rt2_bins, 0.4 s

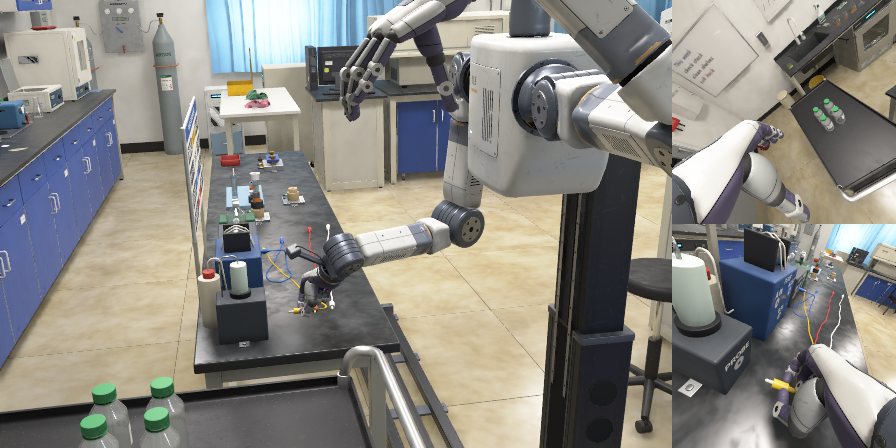R 476 -201 40, 36 2 -93, 6 -100 0, 1, tips 18 35 106, 18 57 108, 6 45 63, -10 43 56, -22 42 51. L 382 434 604, 0 0 -100, -100 0 0, 96, tips 15 12 123, 21 -106 124, 4 -106 125, -13 -107 122, -28 -104 102. Base. Camera 555 1208 725, -11 -94 -32, -99 13 -3

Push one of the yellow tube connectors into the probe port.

0 133 128 128 128 128 126 255 128 126 129 128 130 130 128 129 128 128 128 128 128 128 128 128 128 128 128 128 128 0 128 128 128 128 128 128 128 128 128 128 128 128 128 128 128 128 128 128
